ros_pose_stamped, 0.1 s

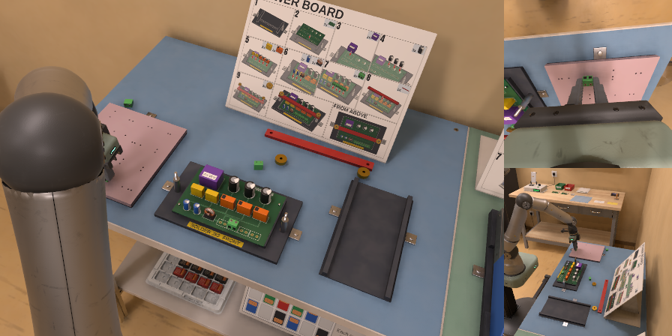R 428 281 30, 14 0 -99, -3 100 0, 19. Base. Camera -12 -209 760, 61 22 -76, 40 -91 6
pose: {position: {x: 0.4278, y: 0.2809, z: 0.0296}, orientation: {x: -0.015, y: 0.997, z: -0.001, w: 0.069}}
gripper: {position: 0.0190}
base: {forward: 0.0000, left: 0.0000, turn_left: 0.000}

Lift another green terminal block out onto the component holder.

pose: {position: {x: 0.4269, y: 0.2804, z: 0.0276}, orientation: {x: -0.015, y: 0.997, z: -0.001, w: 0.069}}
gripper: {position: 0.0000}
base: {forward: 0.0000, left: 0.0002, turn_left: 0.000}
